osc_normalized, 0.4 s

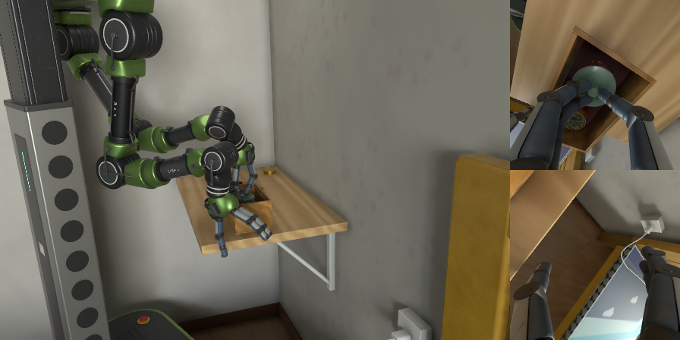R 202 -484 21, 22 -46 -86, 36 -79 50, 126, tips 0 -75 146, 12 74 147, -12 74 147. L 351 -302 86, -1 0 -100, 100 1 -1, 6, tips 0 13 145, 12 -12 147, -12 -9 147. Base. Camera -424 -1310 515, 61 74 -27, 76 -64 -5

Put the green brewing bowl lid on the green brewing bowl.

[0.000, 0.000, 0.000, 0.000, 0.000, 0.000, -1.00, 0.000, 0.000, 0.000, 0.000, 0.000, 0.000, 0.000, 0.000, 0.000, -0.033, -0.002, -0.002, 0.000, 0.000, 0.000, 0.83, 0.000, 0.008, 0.001, 0.000, -0.015, 0.002, 0.000, -0.016, 0.001, 0.000, 0.000, 0.000]
